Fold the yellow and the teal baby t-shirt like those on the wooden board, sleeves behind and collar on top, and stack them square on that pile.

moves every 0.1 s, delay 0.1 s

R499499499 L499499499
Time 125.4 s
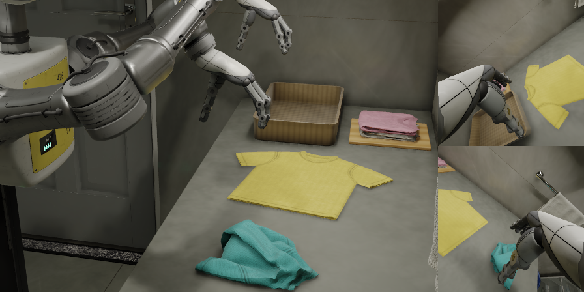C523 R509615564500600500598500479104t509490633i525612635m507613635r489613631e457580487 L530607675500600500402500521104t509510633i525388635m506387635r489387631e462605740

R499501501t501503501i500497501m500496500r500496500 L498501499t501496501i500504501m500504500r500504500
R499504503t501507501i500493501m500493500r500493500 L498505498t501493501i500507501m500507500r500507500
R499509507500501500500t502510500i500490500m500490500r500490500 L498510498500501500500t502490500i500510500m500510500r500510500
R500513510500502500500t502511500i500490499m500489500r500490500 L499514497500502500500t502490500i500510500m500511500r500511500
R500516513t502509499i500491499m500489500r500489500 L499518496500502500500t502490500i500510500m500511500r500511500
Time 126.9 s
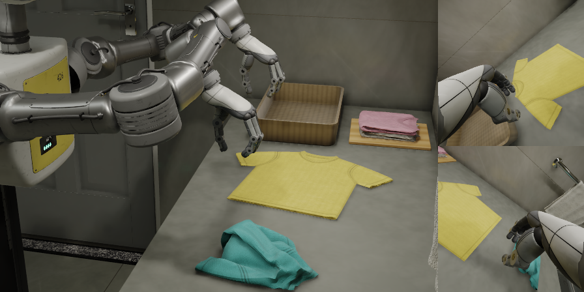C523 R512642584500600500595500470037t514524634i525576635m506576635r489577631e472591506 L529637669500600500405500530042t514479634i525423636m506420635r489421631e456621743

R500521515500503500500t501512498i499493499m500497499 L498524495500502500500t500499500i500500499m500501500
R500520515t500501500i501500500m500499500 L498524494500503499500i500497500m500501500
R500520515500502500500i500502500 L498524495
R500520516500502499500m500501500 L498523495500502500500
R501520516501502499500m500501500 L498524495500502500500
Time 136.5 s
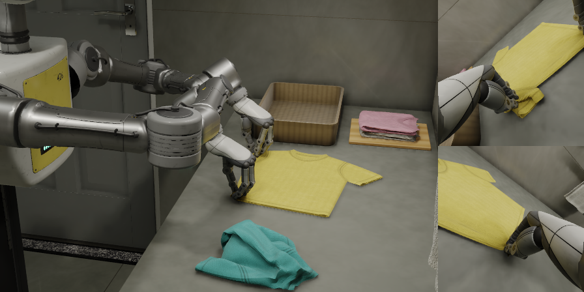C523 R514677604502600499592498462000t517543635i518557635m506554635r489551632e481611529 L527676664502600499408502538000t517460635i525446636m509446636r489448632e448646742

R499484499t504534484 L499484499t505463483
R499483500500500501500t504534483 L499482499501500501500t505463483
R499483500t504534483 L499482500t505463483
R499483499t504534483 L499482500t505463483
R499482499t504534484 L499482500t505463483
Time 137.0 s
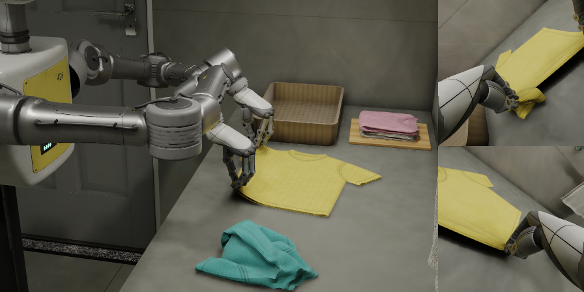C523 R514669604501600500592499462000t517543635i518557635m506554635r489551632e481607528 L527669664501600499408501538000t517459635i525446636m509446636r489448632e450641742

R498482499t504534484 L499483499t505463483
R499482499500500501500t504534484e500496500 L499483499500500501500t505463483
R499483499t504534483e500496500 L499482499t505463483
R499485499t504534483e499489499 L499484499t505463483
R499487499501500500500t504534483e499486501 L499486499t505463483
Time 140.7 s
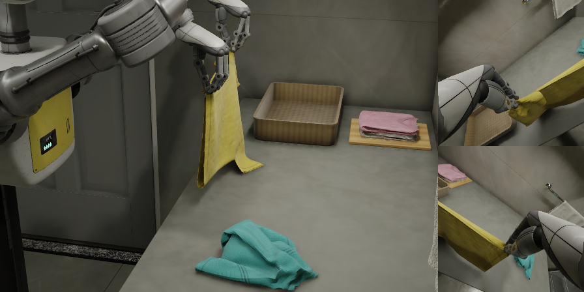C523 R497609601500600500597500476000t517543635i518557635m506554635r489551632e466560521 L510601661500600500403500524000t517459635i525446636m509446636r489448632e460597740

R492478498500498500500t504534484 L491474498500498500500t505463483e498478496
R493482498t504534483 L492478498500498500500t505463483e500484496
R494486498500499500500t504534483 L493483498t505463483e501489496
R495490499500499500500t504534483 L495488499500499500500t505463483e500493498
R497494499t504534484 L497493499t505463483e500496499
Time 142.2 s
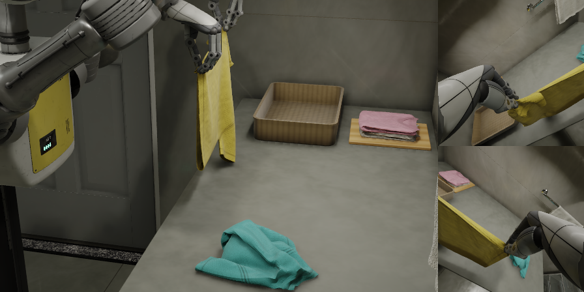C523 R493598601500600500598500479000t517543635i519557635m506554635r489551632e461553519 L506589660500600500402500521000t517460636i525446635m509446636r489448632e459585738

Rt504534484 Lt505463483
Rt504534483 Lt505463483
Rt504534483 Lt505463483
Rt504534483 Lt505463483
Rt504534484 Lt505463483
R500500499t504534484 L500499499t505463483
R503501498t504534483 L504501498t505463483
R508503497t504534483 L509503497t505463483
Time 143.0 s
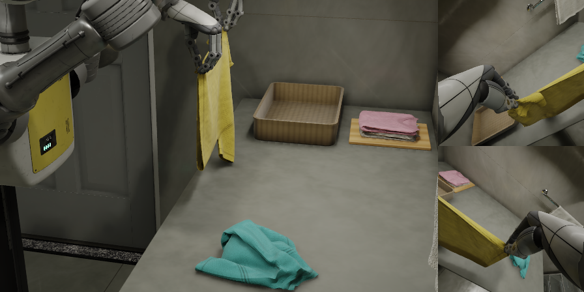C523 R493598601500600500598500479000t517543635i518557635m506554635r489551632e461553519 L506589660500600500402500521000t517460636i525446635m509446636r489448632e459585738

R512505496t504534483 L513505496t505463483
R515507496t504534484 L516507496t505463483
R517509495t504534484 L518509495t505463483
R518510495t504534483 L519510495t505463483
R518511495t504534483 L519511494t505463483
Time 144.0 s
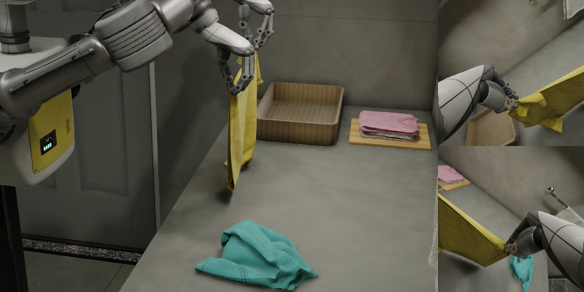C523 R512610597500600500598500479000t517543635i519557635m506554635r489551632e466562517 L526600656500600500402500521000t517460636i525446635m509446636r489448632e470594733

R516515496t504534483 L517515495t505463483
R516515495t504534484 L517515496t505463483
R516515495t504534484 L516516496t505463483
R515516496t504534483 L515516496t505463483
R514517496t504534483 L515516496t505463483
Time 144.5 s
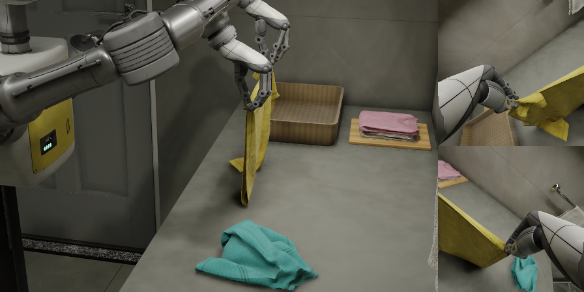C523 R522620595500600500598500479000t517543635i519557635m506554635r489551632e469569517 L537610654500600500402500521000t517460636i525446635m509446636r489448632e475601729

R514516496t504534483 L515516495t505463483
R514517496t504534484 L515517496t505463483
R514517496t504534484 L515517496t505463483
R513518496t504534483 L514518496t505463483
R512518496t504534483 L513518496t505463483
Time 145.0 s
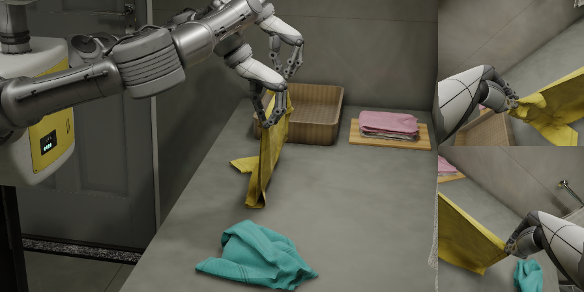C523 R529628593500600500598500479000t517543635i518557635m506554635r489551632e471574517 L545619652500600500402500521000t517460636i525447635m509446636r489448632e478606727

R513518496t504534483 L513518496t505463483
R513518496t504534484 L514518497t505463483
R513518497t504534484 L514519496t505463483
R513518496t504534483 L514518496t505463483
R513518496t504534483 L514518496t505463483
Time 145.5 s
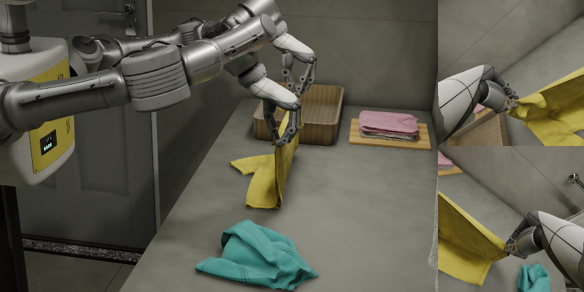C523 R537639591500600500598500479000t517543635i518557635m506554635r489551632e474581517 L553630650500600500402500521000t517460636i525447635m509446636r489448632e481613724

R513518496t504534483 L514518496t505463483
R513518496t504534484 L513517496t505463483
R512518496t504534484 L513518497t505463483
R512518497t504534483 L513518497t505463483
R512519497t504534483 L512519496t505463483
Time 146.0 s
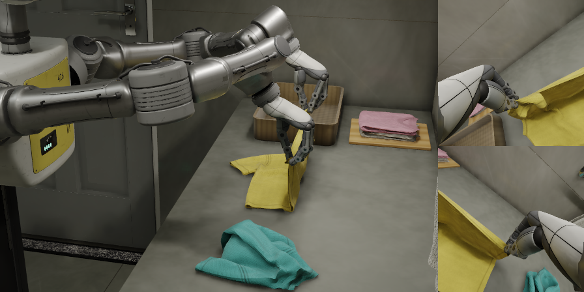C523 R545649590500600500598500479000t517543635i518557635m506554635r489551632e476587519 L561640649500600500402500521000t517460636i525447635m509446636r489448632e483619721

R512520497t504534483 L512520497t505463483
R510518497t504534484 L511518497t505463483
R509516497t504534484 L509515497t505463483
R506512497t504534483 L507512497t505463483
R504509498t504534483 L504509498t505463483
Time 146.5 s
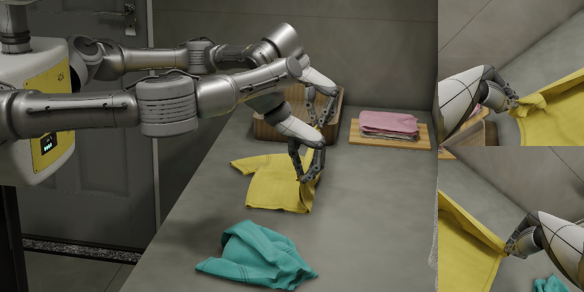C523 R551659588500600500598500479000t517543635i518557635m506554635r489551632e478594521 L567650647500600500402500521000t517460636i525447635m509446636r489448632e485624717

R502505498t504534483 L502505499t505463483
Rt504534484 Lt505463483
Rt504534484 Lt505463483
Rt504534483 Lt505463483
Rt504534483 Lt505463483
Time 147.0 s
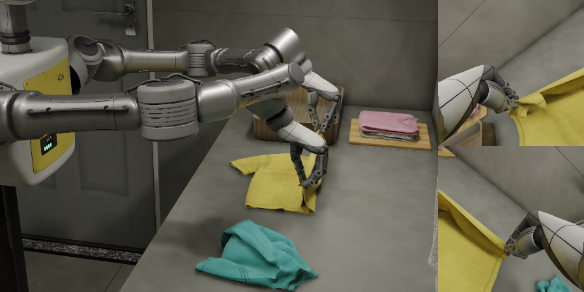C523 R552662588500600500598500479000t517543635i518557635m506554635r489551632e478596521 L569653647500600500402500521000t517460636i525447635m509446636r489448632e486626716

Rt504534483 Lt505463483
Rt504534484 Lt505463483
Rt504534484 Lt505463483
Rt504534483 Lt505463483
R500500499t504534483 L500499499t505463483
R502501499t504534483 L502501499t505463483
R505502498t504534484 L505503498t505463483
R507504497t504534484 L507504497t505463483
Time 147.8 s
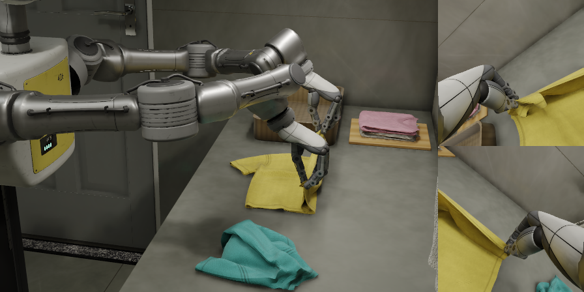C523 R553662588500600500598500479000t517543635i518557635m506554635r489551632e478596522 L570653647500600500402500521000t517460636i525447635m509446636r489448632e486626716

R509505497t504534483 L509505497t505463483
R511505497t504534483 L511506497t505463483
R511506497t504534483 L512507497t505463483
R511506496t504534484 L512507496t505463483
R511506496t504534484 L511506497t505463483
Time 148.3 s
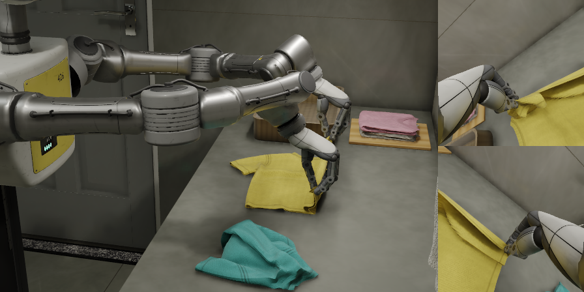C523 R559665587500600500598500479000t517543635i518557635m506554635r489551632e479599524 L576657646500600500402500521000t517460636i525447635m509446636r489448632e488628712

R511506496t504534483 L511506497t505463483
R511506497t504534483 L511507497t505463483
R511505496t504534483 L511507497t505463483
R510505496t504534484 L510506497t505463483
R509505497t504534484 L509505497t505463483
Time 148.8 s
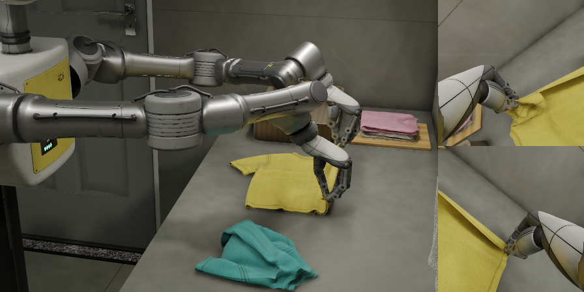C523 R567669585500600500598500479000t517543635i518557635m506554635r489551632e480604528 L583662644500600500402500521000t517460636i525447635m509446636r489448632e491630706

R506503498t504534483 L507504498t505463483
R504502498t504534483 L504502498t505463483e504500493
Rt504534483 L502500499t505463483e502499496
Rt504534484 Lt505463483e502499497
R499499499t504534484 Lt505463483
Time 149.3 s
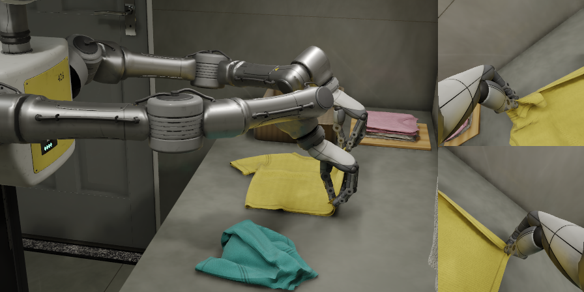C523 R569671584500600500598500479000t517543635i518557635m506554635r489551632e481605529 L586664644500600500402500521000t517460636i525447635m509446636r489448632e493630704

Rt504534483 Lt505463483
Rt504534483 Lt505463483
Rt504534483 Lt505463483
Rt504534484 Lt505463483
R498499500t504534484 L496498500t505463483
R497499500t504534483 L494498500t505463483
R496498500t504534483 L492499501t505463483
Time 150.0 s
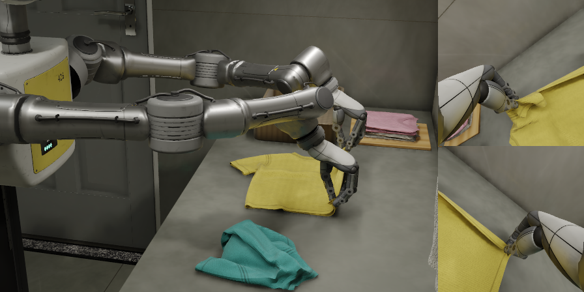C523 R569671584500600500598500479000t517543635i518557635m506554635r489551632e481605530 L585664644500600500402500521000t517460636i525447635m509446636r489448632e492630705

R496498499t504534483 L490499501t505463483
R495499500t504534484 L488499501t505463483
R495500500t504534484 L487499502t505463483
R495499500t504534483 L487500502t505463483
R495499499t504534483 L487500502t505463483
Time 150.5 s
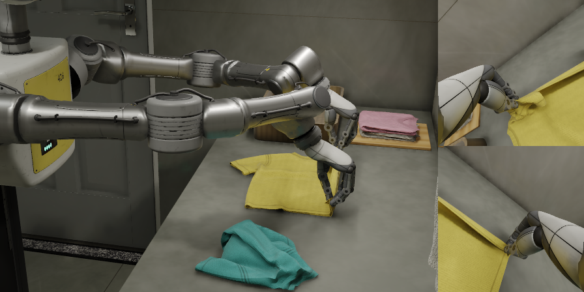C523 R567671585500600500598500479000t517543635i518557635m506554635r489551632e481605529 L580664645501600500402501521000t517460636i525447635m509446636r489448632e490631709

R495499500t504534483 L487500502t505463483
R495500500t504534484 L487501502t505463483
R495501500t504534484 L487502502t505463483
R495501500t504534483 L486504502t505463483
R495501501t504534483 L487506502t505463483
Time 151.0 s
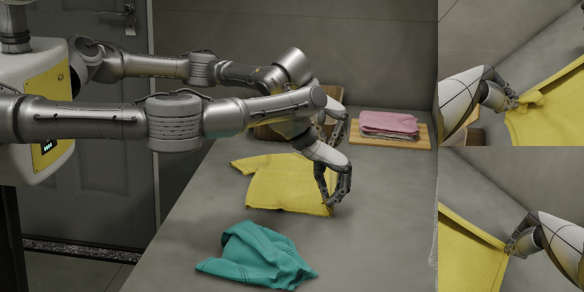C523 R565672585500600500598500479000t517543635i519557635m506554635r489551632e480604527 L572666646501600500402500521000t517460636i525447635m509446636r489448632e486633714

R496502501t504534483 L489506501t505463483
R496503500t504534484 L492507501t505463483
R497503500t504534484 L494507500t505463483
R497503499t504534483 L495509500t505463483
R497503500t504534483 L496510500t505463483
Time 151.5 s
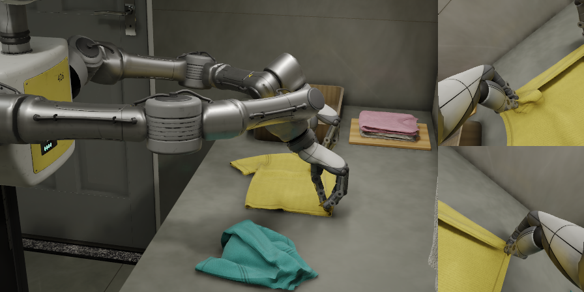C523 R564673586500600500598500479000t517543635i518557635m506554635r489551632e480605527 L569669647500600500402500521000t517460636i525447635m509446636r489448632e484634716

R498503500t504534483 L498510500t505463483
R498503500t504534484 L499508500t505463483
R498503499t504534484 L498506499t505463483
Rt504534483 L498504499t505463483
Rt504534483 Lt505463483
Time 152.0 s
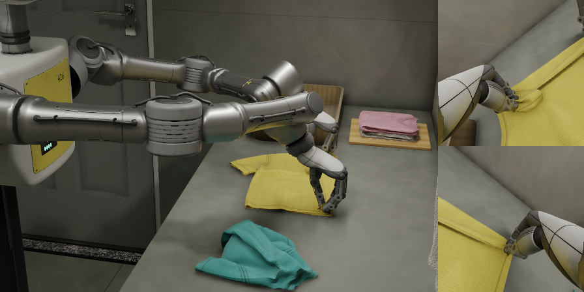C523 R564676586500600500598500479000t517543635i519557635m506554635r489551632e480606527 L568674647500600500402500521000t517460636i525447635m509446636r489448632e482637717

R499499499t504534483 Lt505463483
Rt504534484 Lt505463483
Rt504534484 Lt505463483
Rt504534483 Lt505463483
Rt504534483 Lt505463483
Rt504534484 Lt505463483i495519491m497512494
R498499500t502523490i504491496m500498498r500506501 L498499500t503475489i498507497m498503496r500493501
R497499500t499500497i505504499m500510500r500513501 L497499500t499500497i500489500m499486500r500483501
R496499500t497485499i503514500m500520500r500522500 L496499500t497518499i501478501m498475500r500470502
Rt497480500i502516500m500519500 L496499500t496523500i500475499m499479500r500480499
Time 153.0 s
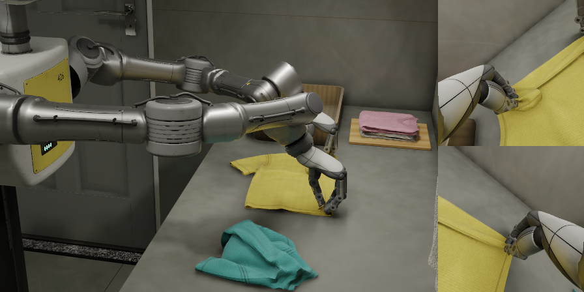C523 R563676586500600500598500479000t518544633i523560635m507559635r489560632e480606527 L568675647500600500402500521002t517458633i525441636m508439636r489437632e482638717

R497499500t497482501i502516501m500514500r500510499 L496498500i499481499m498486499r500491498
R496499500t499493500i502507500m500505500r500505499 L496498500t499508500i499492499m499494499r500496498
R496499499t500499500 L496499500t500501500m500497500
R496499499 L496499500
R496499500 L496499500
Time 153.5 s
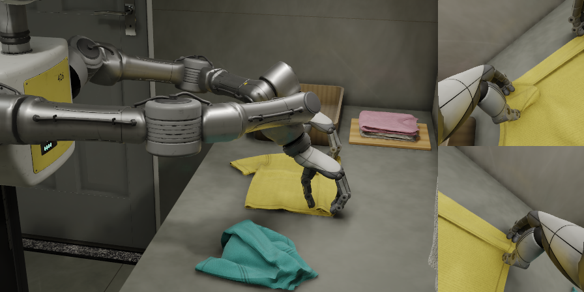C523 R562676586500600500598500479035t514526634i525576635m507576635r489576631e480606526 L566675648500600500402500521044t514479634i525419635m507419635r489419631e481638718

L496499500
R497499500 L496498500
R497499500 L496498500
R496499500 L496499500
L496499500
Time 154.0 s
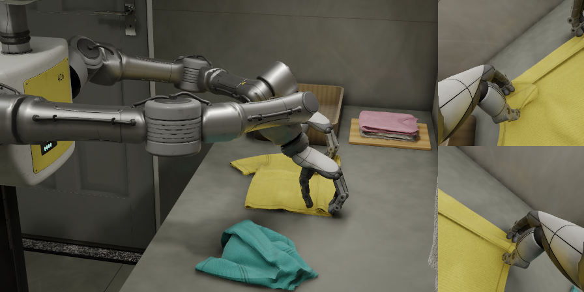C523 R561676586500600500598500479034t514526634i525576635m507576635r489576631e480606526 L565675648500600500402500521044t514479634i525419635m507419636r489419631e480638719

R497499500 L496498500
R496499500 L496498500
L497499500
hold
hold
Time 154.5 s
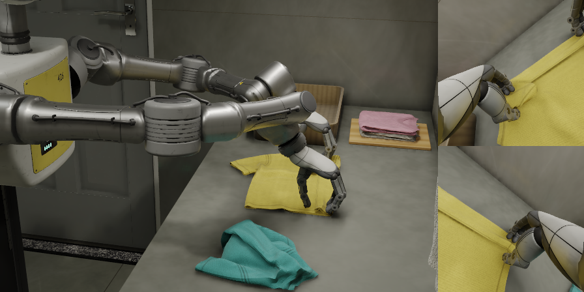C523 R560676586500600500598500479034t514526634i525576635m507576635r489576631e480605525 L563675648500600500402500521044t514479634i525419635m507419636r489419631e480638720

R499494499t500501500i500499500m500499500r500499500 L498494499t501497500i500501500m500502500r500501500
R497489499t500503500r500497500 L497488500t501495500i500504500m500505500r500505500e502492501
R495483500t501508499i499497500m500498500r500495500 L495483500i500504500m500505500
R493480501t500501500i500501500m500499500r500500501 L492480501t500499500i500501500m500501500r500504500
R490480502t500498500i500500501r500502500 L488479501500499500500t500494499i500502500m500502500r500505500
R487481502i500501500r500503500 L484480502500498500500t500499500m500501500r500501500
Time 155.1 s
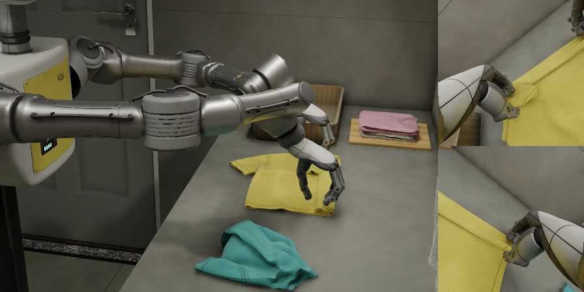C523 R558670587500600500598500479028t515531634i525574635m507575635r489572631e479601524 L562669649500600500402500521036t514475634i525423635m507423636r489423631e480634722

R483482502 L478483502500497500500r500499500
R479484503 L474484502500497500500t500502500
R477486504 L471486501500497501500
R476489505 L470489502500497501500t500501500
R476493505e499499496 L470493502501497501500
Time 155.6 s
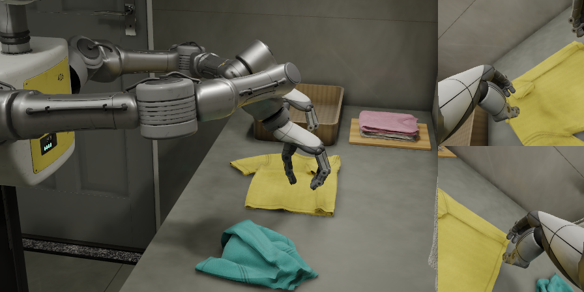C523 R548661589501600500598499479032t515527634i525575635m507575635r489575631e477593520 L548660650501600500401501515033t515474634i525424635m507424635r489424631e475629728

R476495505e499500496 L470495502501497500500
R477498504e499499497 L471498501500496500500
R477500504e499498498 L472500501500496501500
R477502504 L472502502500497501500
R477504504 L471504502500497501500
